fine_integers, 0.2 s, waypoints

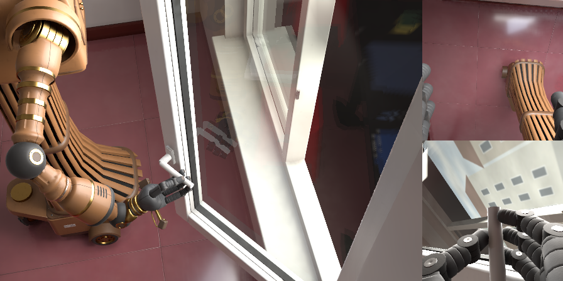R 391 -622 1119, 84 3 55, 49 40 -78, 11, tips 0 -11 143, 23 14 145, 0 17 147, -23 9 144. L 437 367 1225, 0 0 -100, 0 -100 0, 126, tips 0 76 145, 23 -74 147, 0 -74 147, -23 -74 147. Camera 371 -1436 2415, 8 58 -81, 98 -17 -3
39070,-62181,111898,-5982,8571,-10468,1074,0,-1148,14325,2303,1404,14517,0,1696,14697,-2303,851,14449,43655,36730,122547,-31391,8,25,12610,0,7575,14485,2303,-7410,14652,0,-7410,14652,-2303,-7410,14652

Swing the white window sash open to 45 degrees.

37341,-63389,112398,-5807,8008,-10044,0,0,471,13455,2303,348,14278,0,314,14185,-2303,-149,13949,43579,37040,122481,-31414,-4,-1,12610,0,7576,14485,2303,-7410,14652,0,-7410,14652,-2303,-7410,14652
